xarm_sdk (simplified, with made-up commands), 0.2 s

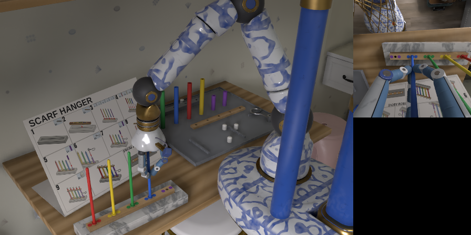R 257 341 136, 1 1 -100, 50 86 1, 6, tips 0 -10 146, 11 4 146, -10 4 146. Base. Camera -531 822 834, 70 -51 -49, -59 -81 0
arm.set_servo_cartesian([256.8, 341.0, 136.4, 179.5, 0.0, 149.7])
arm.set_gripper_position(34)
arm.move_thumb(0.0, -9.7, 146.3)
arm.move_index(11.1, 3.9, 146.3)
arm.move_middle(-10.1, 4.4, 146.0)
base.move(0.0, 0.0, 0.0)

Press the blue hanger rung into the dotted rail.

arm.set_servo_cartesian([257.4, 341.9, 155.1, 180.0, 0.0, 149.8])
arm.set_gripper_position(56)
arm.move_thumb(0.0, -11.4, 146.2)
arm.move_index(13.1, 5.9, 146.3)
arm.move_middle(-12.1, 6.4, 146.0)
